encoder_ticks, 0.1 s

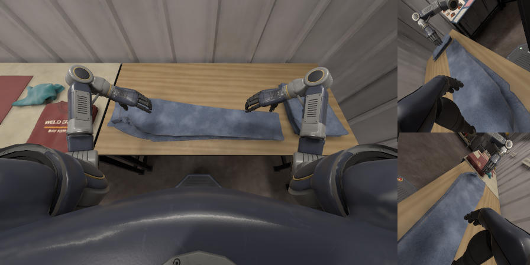R joints 57 40 -44 80 68 -104 -92, 460 -297 985, 15 1 -99, 0 100 1, 96, tips 15 -12 123, 21 106 124, 4 106 126, -13 107 122, -28 104 102. L joints 59 44 -49 77 73 -104 -95, 461 302 985, 14 -2 -99, 8 100 -1, 96, tips 15 13 123, 21 -106 124, 4 -107 126, -13 -107 121, -27 -103 103. Torso joints 699. Base. Head 0 66. Camera 93 0 1537, 41 0 -91, 0 -100 0
2697,2499,1548,2960,2816,860,1004,96,15,-12,123,21,106,124,4,106,126,-13,107,122,-28,104,102,2715,2545,1487,2924,2873,869,967,96,15,13,123,21,-106,124,4,-107,126,-13,-107,121,-27,-103,103,699,0,0,2048,2049,2798

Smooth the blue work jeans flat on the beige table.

2653,2573,1568,2849,2836,874,962,96,16,-12,123,21,105,124,4,106,126,-13,107,122,-28,104,102,2664,2616,1507,2811,2890,878,912,96,15,14,123,21,-106,124,4,-106,125,-13,-107,121,-28,-105,102,699,0,0,2048,2049,2797
